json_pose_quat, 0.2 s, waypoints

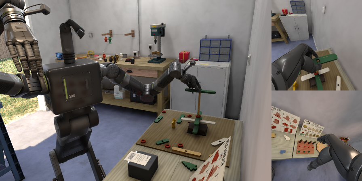R 439 -262 603, 0 0 -100, 100 0 0, 96, tips 15 -12 123, 21 106 124, 4 106 125, -13 107 122, -28 104 102. L 343 669 294, 53 31 -79, 50 -86 0, 13, tips 15 -27 124, 15 -65 125, 7 -45 63, -10 -42 56, -22 -41 51. Base. Camera 1117 -381 739, -77 55 -33, 60 80 -4
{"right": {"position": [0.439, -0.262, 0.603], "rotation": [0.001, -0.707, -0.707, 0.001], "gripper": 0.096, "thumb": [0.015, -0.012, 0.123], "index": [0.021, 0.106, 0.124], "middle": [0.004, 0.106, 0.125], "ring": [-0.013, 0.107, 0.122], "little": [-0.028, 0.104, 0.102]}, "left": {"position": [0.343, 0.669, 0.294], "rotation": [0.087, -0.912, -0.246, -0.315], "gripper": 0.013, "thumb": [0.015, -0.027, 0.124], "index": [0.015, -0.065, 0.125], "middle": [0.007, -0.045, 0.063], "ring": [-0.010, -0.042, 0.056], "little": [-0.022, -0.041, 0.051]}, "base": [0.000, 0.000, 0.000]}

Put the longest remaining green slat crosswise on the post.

{"right": {"position": [0.438, -0.262, 0.603], "rotation": [0.001, -0.707, -0.707, 0.000]}, "left": {"position": [0.343, 0.669, 0.285], "gripper": 0.000, "thumb": [0.016, -0.034, 0.122], "index": [0.016, -0.057, 0.123], "ring": [-0.010, -0.041, 0.057], "little": [-0.021, -0.041, 0.051]}}
